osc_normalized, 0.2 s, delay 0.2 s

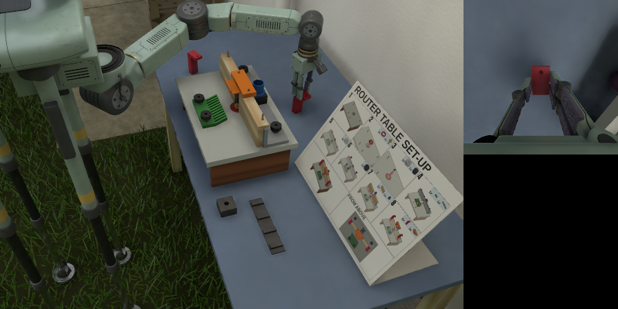R 855 40 100, 0 0 -100, -95 -30 0, 30. Base. Camera 249 -1058 1030, 22 67 -71, 95 -30 1

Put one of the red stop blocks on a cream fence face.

[-0.021, -0.018, 0.102, 0.000, 0.000, 0.022, 0.67, 0.000, 0.000, 0.000]
